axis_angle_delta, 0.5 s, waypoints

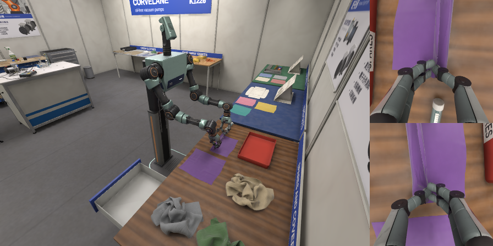R 563 -90 849, 14 34 -93, 99 -4 14, 0, tips 0 -9 145, 12 0 146, -12 0 146. L 555 105 848, 14 -34 -93, -99 -5 -13, 0, tips 0 9 146, 12 -1 147, -12 -2 147. Base. Camera 903 -1057 1716, -46 70 -55, 84 54 -2

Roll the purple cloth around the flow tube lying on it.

right position: 0.9 0.0 -0.7; rotation: 0.17 -0.88 -0.45 1.1; thumb: 0.0 1.2 -0.6; index: 0.0 -0.9 -0.5; middle: 0.0 -0.8 -0.4
left position: 1.1 0.1 -0.5; rotation: -0.18 -0.92 0.33 1.2; gripper: 0.0; thumb: 0.0 -1.3 -0.6; index: 0.0 1.0 -0.5; middle: 0.0 1.2 -0.5
base: 0.0 0.0 0.0
